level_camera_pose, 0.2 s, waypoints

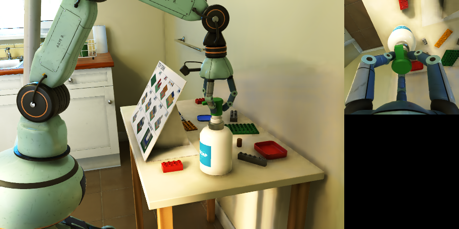R 122 291 878, 3 100 0, 50 -1 87, 28, tips 0 -22 145, 19 11 145, -19 11 146. Base. Camera 497, -1 33 94, 100 3 0
R531573470503600500550499587028t500500500i500500500m500500500 B500500500

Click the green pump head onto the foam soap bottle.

R531574470502600500550499587013t500523488i472485482m528483480
